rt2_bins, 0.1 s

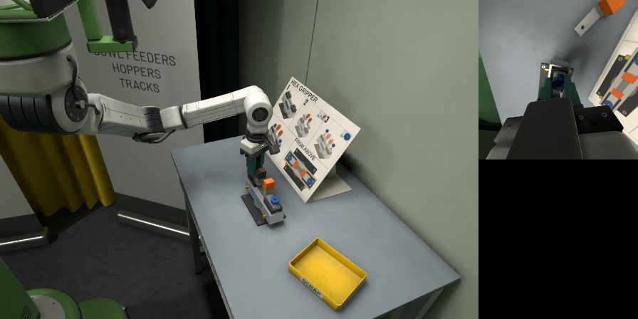R 760 245 108, 0 0 -100, 80 60 0, 25. Base. Camera 613 -541 760, 9 79 -61, 99 -11 1

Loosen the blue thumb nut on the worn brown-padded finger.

0 128 128 128 128 128 138 147 128 128 128
